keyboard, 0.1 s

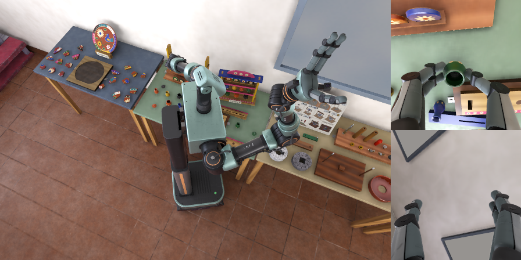R 311 465 379, 26 -93 -28, 4 -28 96, 126, tips 0 -75 146, 12 74 147, -12 74 147. L -60 1747 1185, -1 100 0, 85 1 -52, 35, tips 0 25 145, 12 -27 147, -12 -27 147. Base. Camera 2553, -2 90 44, 100 3 0

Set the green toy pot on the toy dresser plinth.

L> d6 r6 s18 e5 x15
